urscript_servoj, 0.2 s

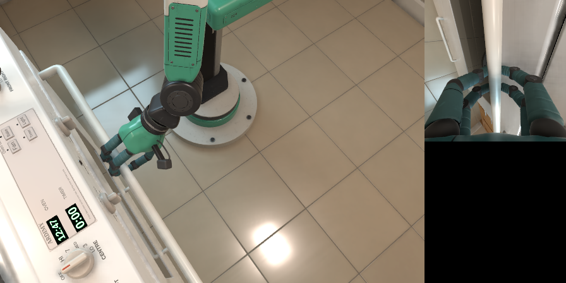R joints 48 42 113 81 -32 -44, 338 -499 742, -9 -67 -74, 0 -74 67, 11, tips 19 -14 145, 18 13 145, -18 14 145, -18 -15 145. Torso joints 631. Camera 628 -470 1405, -30 24 -92, 58 81 2
servoj([0.8316, 0.7261, 1.9809, 1.4209, -0.5522, -0.7682])
rq_move(234)
set_thumb([0.019, -0.014, 0.145])
set_index([0.018, 0.013, 0.145])
set_middle([-0.018, 0.014, 0.145])
set_ring([-0.018, -0.015, 0.145])
set_torso([0.631])

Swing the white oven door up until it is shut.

servoj([0.8398, 0.7074, 1.9759, 1.4378, -0.5444, -0.7942])
rq_move(255)
set_thumb([0.018, 0.014, 0.128])
set_index([0.018, -0.024, 0.120])
set_middle([-0.018, -0.024, 0.119])
set_ring([-0.018, 0.024, 0.120])
